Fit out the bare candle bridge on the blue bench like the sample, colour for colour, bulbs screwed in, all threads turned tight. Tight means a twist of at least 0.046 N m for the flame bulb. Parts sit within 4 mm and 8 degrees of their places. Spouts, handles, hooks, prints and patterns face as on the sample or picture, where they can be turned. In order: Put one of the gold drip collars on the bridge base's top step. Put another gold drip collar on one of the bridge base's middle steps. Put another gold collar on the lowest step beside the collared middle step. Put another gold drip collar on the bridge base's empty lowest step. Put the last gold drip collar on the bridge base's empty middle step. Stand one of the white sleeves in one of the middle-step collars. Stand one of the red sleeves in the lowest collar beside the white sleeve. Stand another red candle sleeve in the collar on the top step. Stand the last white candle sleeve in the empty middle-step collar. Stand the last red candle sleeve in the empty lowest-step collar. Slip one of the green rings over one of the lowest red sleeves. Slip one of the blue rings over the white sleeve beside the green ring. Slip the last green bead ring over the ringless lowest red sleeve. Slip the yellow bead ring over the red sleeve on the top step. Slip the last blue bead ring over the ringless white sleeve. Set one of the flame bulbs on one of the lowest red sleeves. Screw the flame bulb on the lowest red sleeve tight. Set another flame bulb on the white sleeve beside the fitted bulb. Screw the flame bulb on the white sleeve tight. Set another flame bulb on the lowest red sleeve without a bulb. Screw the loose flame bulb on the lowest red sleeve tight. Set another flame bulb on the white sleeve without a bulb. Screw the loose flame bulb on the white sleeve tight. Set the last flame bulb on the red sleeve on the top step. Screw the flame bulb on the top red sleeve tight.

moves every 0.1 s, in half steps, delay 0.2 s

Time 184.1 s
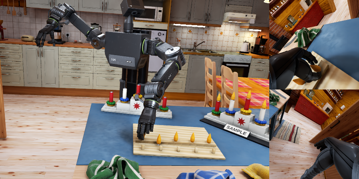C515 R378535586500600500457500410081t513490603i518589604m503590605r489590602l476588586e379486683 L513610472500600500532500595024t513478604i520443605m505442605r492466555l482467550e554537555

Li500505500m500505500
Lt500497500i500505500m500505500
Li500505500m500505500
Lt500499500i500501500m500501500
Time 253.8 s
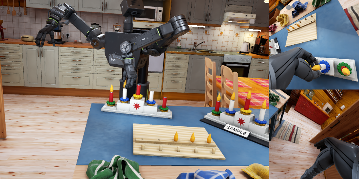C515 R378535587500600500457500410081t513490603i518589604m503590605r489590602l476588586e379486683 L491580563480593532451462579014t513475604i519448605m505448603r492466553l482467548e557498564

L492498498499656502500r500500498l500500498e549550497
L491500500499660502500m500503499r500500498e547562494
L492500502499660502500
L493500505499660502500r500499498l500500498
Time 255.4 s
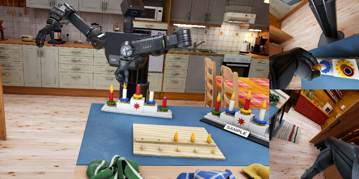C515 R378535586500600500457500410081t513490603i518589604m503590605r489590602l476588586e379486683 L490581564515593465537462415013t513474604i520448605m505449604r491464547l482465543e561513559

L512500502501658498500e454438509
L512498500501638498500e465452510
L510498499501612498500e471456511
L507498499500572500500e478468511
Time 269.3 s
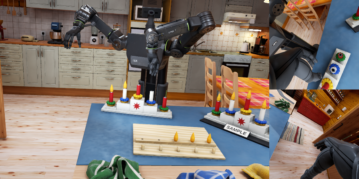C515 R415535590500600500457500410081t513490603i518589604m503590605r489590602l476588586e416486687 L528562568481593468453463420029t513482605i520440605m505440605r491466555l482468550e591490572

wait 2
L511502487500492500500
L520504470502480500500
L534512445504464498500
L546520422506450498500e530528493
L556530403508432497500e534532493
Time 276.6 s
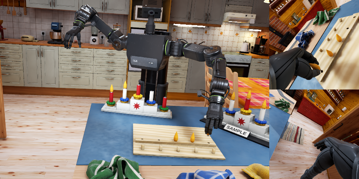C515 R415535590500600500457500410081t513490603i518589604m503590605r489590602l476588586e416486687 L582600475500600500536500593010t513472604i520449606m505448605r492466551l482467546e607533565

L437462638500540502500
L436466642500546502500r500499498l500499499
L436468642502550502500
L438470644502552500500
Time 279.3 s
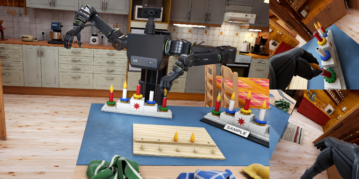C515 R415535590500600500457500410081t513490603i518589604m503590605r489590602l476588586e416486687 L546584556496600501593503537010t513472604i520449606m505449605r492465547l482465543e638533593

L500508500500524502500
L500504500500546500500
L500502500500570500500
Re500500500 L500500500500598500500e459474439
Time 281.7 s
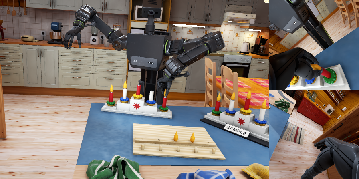C515 R415535590500600500457500410081t513490603i518589604m503590605r489590602l476588586e416486687 L546586556500600505527505404014t514475605i521448606m506449605r492464547l482465543e606514566

L498500502485398489500t499508499i500492499m500491500r500500503l500501501e587552551
L498500502483374485500t499506499m500494500r500502505l500502504e589554561
L500498500484358479500m500496500r500501503l500501503
L498496498486350477500t499501500r500502505l501502504
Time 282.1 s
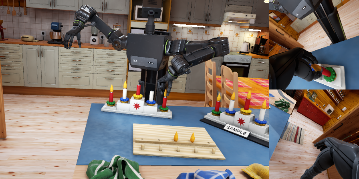C515 R415535590500600500457500410081t513490603i518589604m503590605r489590602l476588586e416486687 L546587556504600497570495429028t514481605i520441605m506441605r492464550l482466544e620523574

L496496496490348477500r500501504l501500504
L494496497496346476500e517508517
L496498496502346476500
L498498494506344477500l500500501
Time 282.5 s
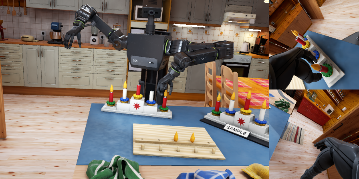C515 R415535591500600500457500410081t513490603i518589604m503590605r489590602l476588586e416486687 L547587555519598499598481491030t513482605i520439605m506440605r492466554l482467548e627525580

L501498492510344479500
L503498492513344483500e463476469
L507500493511344489500e466474473
L510500497508344495500e472476478
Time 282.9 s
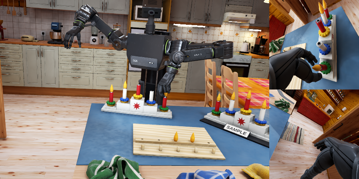C515 R415535590500600500457500410081t513490603i518589604m503590605r489590602l476588586e416486687 L547586555522594526563466570030t513482605i520439605m506440605r492466555l482467550e624524578

L510498501504344498500e474480480
L510498503500344500500e466472479
L510498505500346498500e458452477
L509498507498346498500e450436478
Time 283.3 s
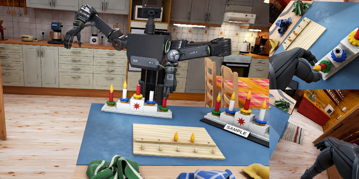C515 R415535590500600500457500410081t513490603i518589604m503590605r489590602l476588586e416486687 L547587555500592538500462592030t513482605i520439605m506440605r492466555l482467550e621521575

L509498507498360498500e450436482
L507498507498380498500e457448486
L506498505498416498500e469466491
L504498504500452500500
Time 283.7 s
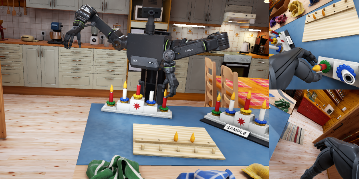C515 R415535590500600500457500410081t513490603i518589604m503590605r489590602l476588586e416486687 L547587556473593527434462565030t513482605i520439605m506440605r492466555l482467550e615514572

hold
hold
L500500502500498500500
hold
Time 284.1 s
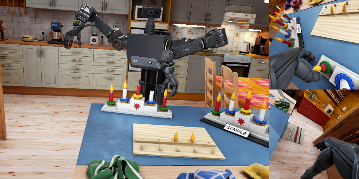C515 R415535590500600500457500410081t513490603i518589604m503590605r489590602l476588586e416486687 L548586556467593518419463544030t513482605i520439605m506440605r492466555l482467550e612510571

hold
L500498502500506500500t500498500m500501501
L498498502500512500500t500492500i499506501m500507501
L498498502500516500500t500488500i499511501m500512500
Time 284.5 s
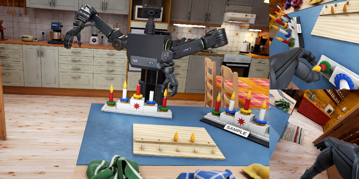C515 R415535590500600500457500410081t513490603i518589604m503590605r489590602l476588586e416486687 L548587556467593518418463544030t513482605i520439605m506440605r492466555l482467550e611510571

L498500502500518500500i500511500m500506499
L500500500500522500500t500500499i500506499m500506499
L502500500500526500500t500496499m500503499
L500500498500544500500t501491497i499504498m499505498r500500499l500500499
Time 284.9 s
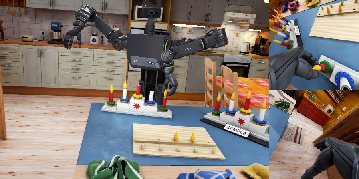C515 R415535591500600500457500410081t513490603i518589604m503590605r489590602l476588586e416486687 L547586556469593521422463550015t513475605i520448606m506448606r492466555l482467550e611510571

L498498498500566500500t501487497i499504499m499505498r500500497l500500498e517502509
L496498496500600500500i499504499l501500498
L494498497500628502500l501500498e530510518
L492500497500648502500i499505499r500500498l501500498
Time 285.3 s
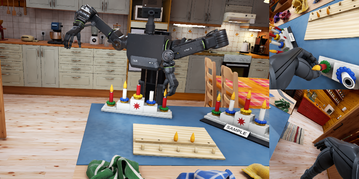C515 R415535590500600500457500410081t513490603i518589604m503590605r489590602l476588586e416486687 L547587556475593528437462568013t513475605i520448605m505449605r492466553l482467549e613511572

L492500497498656502500t500488496i499506498r500500498e542542519
L490500499498660500500t500487496m500506497r500500498l500500498e537554513
L490500501498660500500t501485495i499507498m500507497r500500498l500500498e531558509
L490498503498660500500i499506498r500500498e521544506
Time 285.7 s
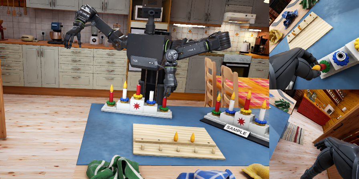C515 R415535590500600500457500410081t513490603i518589604m503590605r489590602l476588586e416486687 L547587555505592538513462592013t512474605i520449605m505449605r492466551l483467546e619516575

L492498505498662502500r500500498l500500498e510534503
L493498507500662502500
L495498508500662502500
L495498510500662502500r499499499l500499499
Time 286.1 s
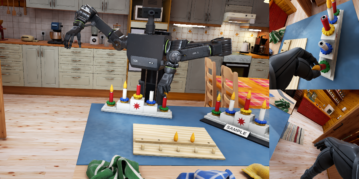C515 R415535590500600500457500410081t513490603i518589604m503590605r489590602l476588586e416486687 L546587555532592520578462550013t513474605i520449605m505450605r492466549l482467544e622522575

L497498510500662502500
L499498512500662500500e472492478
L501498512500662500500e464488475
L503498512502662500500e464486475
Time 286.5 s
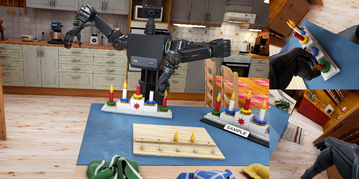C515 R415535590500600500457500410081t513490603i518589604m503590605r489590602l476588586e416486687 L546587556536593489589462473012t514474605i520448605m505450605r491466548l482466543e619523573

L505500512502662500500t499485495i499507498m500505498r500499499l500499500e466490477
L507500509502662500500e464478479
L509500509500662498500e460464481
L510498505500662498500e459450485
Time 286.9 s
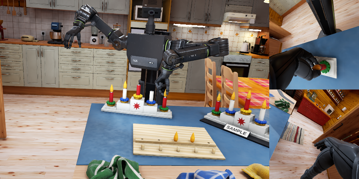C515 R415535590500600500457500410081t513490603i518589604m503590605r489590602l476588586e416486687 L546587556518593467546462420012t514474605i520448605m505450605r491465547l482466543e616521571

L510498503500658498500e461450489
L510498503502640498500e465456493
L508498501500614498500e476470496
L506498501500574498500e484482497
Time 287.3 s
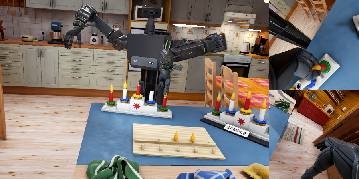C515 R415535590500600500457500410081t513490603i518589604m503590605r489590602l476588586e416486687 L546587556487592464470462413012t513474604i520448605m505450605r491465547l482465543e611516569

L504498502500540498500
hold
hold
hold
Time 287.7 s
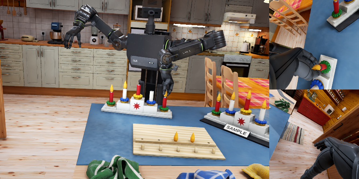C515 R415535590500600500457500410081t513490603i518589604m503590605r489590602l476588586e416486687 L547587556474593473437463432012t513474604i520448605m505450605r491465547l482465543e608512568

hold
hold
hold
L500498504498494500500t499493498i499504499m500503499
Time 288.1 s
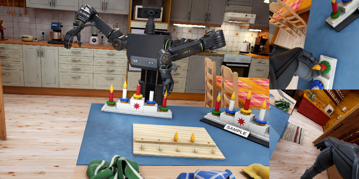C515 R415535590500600500457500410081t513490603i518589604m503590605r489590602l476588586e416486687 L547587556474593473437463432012t513474604i520448605m505450605r491465547l482465543e608512568

L500498504498488500500t501500500i500499500m500501500
L500498504498476500500t500501500m500499500
L498500504500464500500t500501500i500498500m500498500
L496500504500442500500t500501500i500498500m500497500
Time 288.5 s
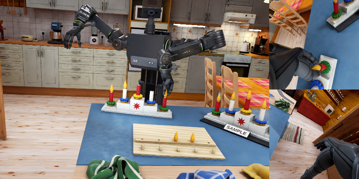C515 R415535590500600500457500410081t513490603i518589604m503590605r489590602l476588586e416486687 L547587557476593471440463429015t513475605i521447605m505450605r491465547l482465543e608512568

L494500504500420500500t500502500i500497500m500496500e504500502
L494498502500390500500t500507500i500493500m500492500r500500502l500500501
L492498501500368500500r500501503l500502504e513500507
L492498499500352500500t500504500r500501506l500501503
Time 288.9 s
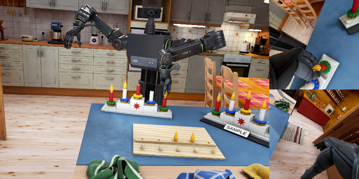C515 R415535590500600500457500410081t513490603i518589604m503590605r489590602l476588586e416486687 L546587557488593464471463412021t512478605i521444605m505445605r491465547l482465543e609512568

L492500499500346500500m501498500r500501505e531526511
L492498497500342502500i499500500r500500503l501501503e537536515
L494500495500340502500r500500502e544542518
L495498492500340502500r500500502e540542519
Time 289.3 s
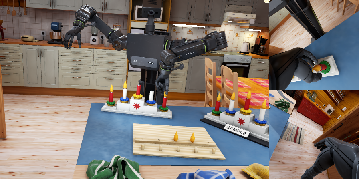C515 R415535590500600500457500410081t513490603i518589604m503590605r489590602l476588586e416486687 L546587556514593465534462414030t512482605i521439605m505440605r492466553l481466546e611513570

L497498492500340502500l500500502e540538521
L499498490500340502500e532528519
L501498490500340502500r500500501e528514520
L503498492500342502500e519506516
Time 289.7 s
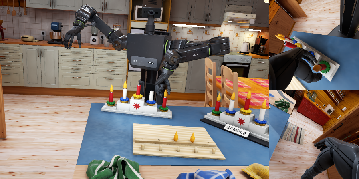C515 R415535590500600500457500410081t513490603i518589604m503590605r489590602l476588586e416486687 L546587556536592487587462470030t512482605i520440605m506440605r492466555l482467549e618519572

L503498494500342502500e515500513
L505498494498340500500
L508500495498340500500
L510498497498340500500
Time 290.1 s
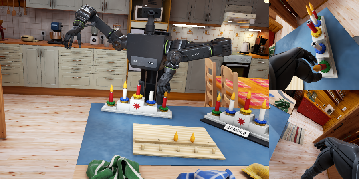C515 R415535590500600500457500410081t513490603i518589604m503590605r489590602l476588586e416486687 L546587555531592522575462554030t512482605i520440605m506440605r492466555l482467550e622521576

L510498499498340500500e485488489
L510498501498340500500e477482484
L510500503498340500500e470474480
L510498505498340500500e460458479
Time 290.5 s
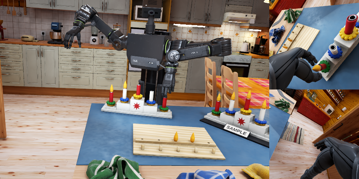C515 R415535590500600500457500410081t513490603i518589604m503590605r489590602l476588586e416486687 L547587555508592537518462591030t512482605i520440605m506440605r492466555l482467550e621521575

L511498507498344500500e456444482
L509498507498360498500e452444482
L507498507500384498500e459454485
L504498504500422498500e471470490
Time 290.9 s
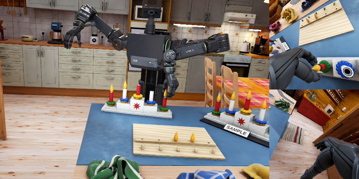C515 R415535590500600500457500410081t513490603i518589604m503590605r489590602l476588586e416486687 L547587556475592528438462569030t512482605i520440605m506440605r492466555l482467550e615513572

hold
hold
hold
hold
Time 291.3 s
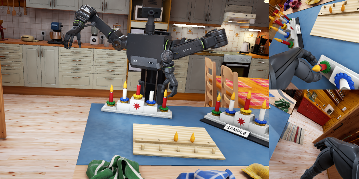C515 R415535590500600500457500410081t513490603i518589604m503590605r489590602l476588586e416486687 L547587556467593519419463545030t512482605i520440605m506440605r492466555l482467550e611510571

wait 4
L502500502
hold
hold
L500500502498506500500t500493500i500506500m500506500
L500500502498512500500t500487500i500512500m500512500
L500500502500516500500t500495499i500502499m500502499
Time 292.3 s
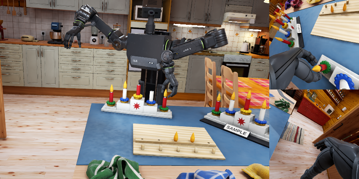C515 R415535590500600500457500410081t513490603i518589604m503590605r489590602l476588586e416486687 L548587556467593518418463544030t512482605i520440605m506440605r492466555l482467550e611510571

L500500502500518500500t501491497i500504498m500503498r500500498l500500499
L502500500500520500500t501488495i499503498m499502497l501500498
L502500500500526500500t501487496m499505498r500500497
L502498498500544500500l501499498
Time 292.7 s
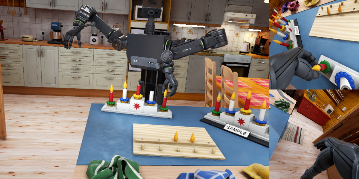C515 R415535591500600500457500410081t513490603i518589604m503590605r489590602l476588586e416486687 L547587556469593521422463551016t513475604i520447604m506446604r492466555l482467549e612510571

L502498496500568500500m500502500r500500498l501500498e517504509
L499498494500600502500r500500498
L496498494500628502500r500500498l500500498e530510518
L494500495500646500500r500500498l500500498e536526517
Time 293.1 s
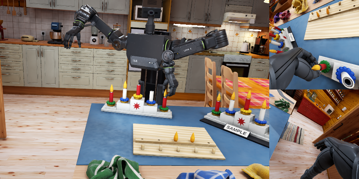C515 R415535591500600500457500410081t513490603i518589604m503590605r489590602l476588586e416486687 L547587556477593530443462573014t513474604i519447604m505448604r492466552l483467547e614511572

L492500495498656500500r500500498e540544517
L492500497498660500500r500500498l500500498e537554515
L492500499498662502500m500503499r500499498e531550513
L492498501498662502500l500499499e519538508
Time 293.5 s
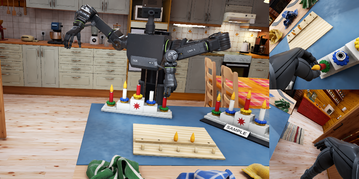C515 R415535591500600500457500410081t513490603i518589604m503590605r489590602l476588586e416486687 L547587556506592538512462592014t513474604i519447604m505448604r492466550l482467545e619516575

L492498503500662502500e512532503
L492498505500662502500m500502499r500499499
L493500507500660502500l500499499
L495498508500662502500i500504499
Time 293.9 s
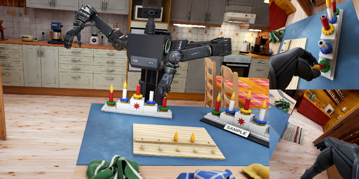C515 R415535591500600500457500410081t513490603i518589604m503590605r489590602l476588586e416486687 L546587555530592524572462558014t513474604i519447604m505449604r492465548l482466544e622521576

L495498510500662502500t499489496r499499499e478496482
L497498512500662502500e470492478
L499500512500662502500e466486477
L501498512502662502500e466488477
